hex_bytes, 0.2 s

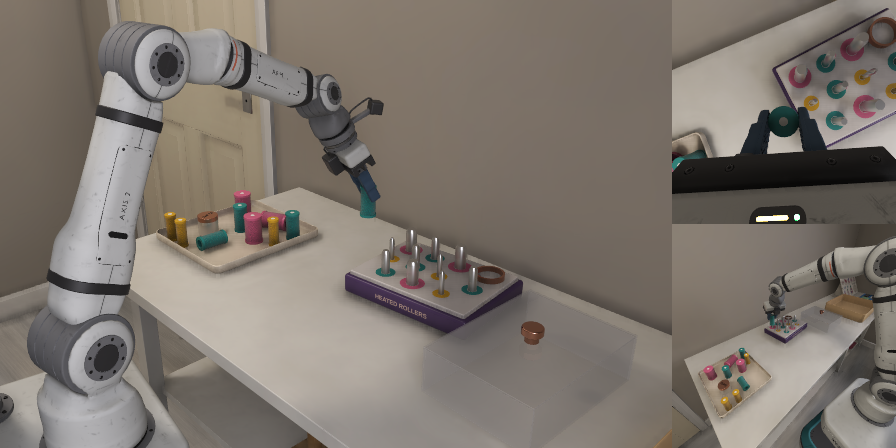R 57 498 1298, 42 88 21, 43 1 -90, 31. Camera 676, 0 40 92, 100 1 0

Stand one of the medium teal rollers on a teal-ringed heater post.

99697C8DE78D7EF8EFC44
